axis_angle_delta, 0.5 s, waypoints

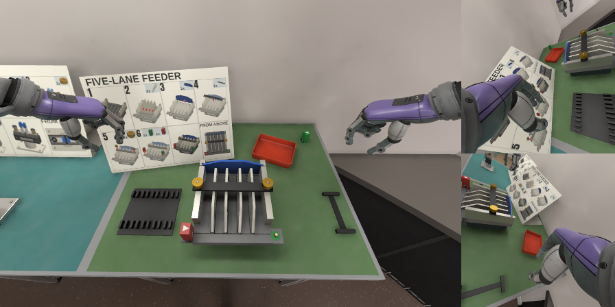R 443 -312 197, 0 0 -100, 65 76 0, 19, tips 15 23 125, 15 71 125, 6 44 74, -10 41 66. L 453 298 197, 0 0 -100, -63 77 0, 35, tips 15 -21 124, 24 -72 126, 6 -72 125, -10 -40 66. Base. Head 0 50. Camera 159 0 504, 64 0 -77, 0 -100 0

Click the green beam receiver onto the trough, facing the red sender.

right position: 5.3 0.6 -3.1; rotation: 0.00 0.00 -1.00 34.0; gripper: 1.9; thumb: 0.0 0.0 0.0; index: 0.0 -0.1 0.0; middle: 0.0 0.0 0.0; ring: 0.0 0.0 0.0
left position: -0.1 0.0 0.0; gripper: 3.6; thumb: 0.0 0.0 0.0; middle: 0.0 -0.1 0.0; ring: 0.0 0.0 -0.1
base: 0.0 0.0 0.0
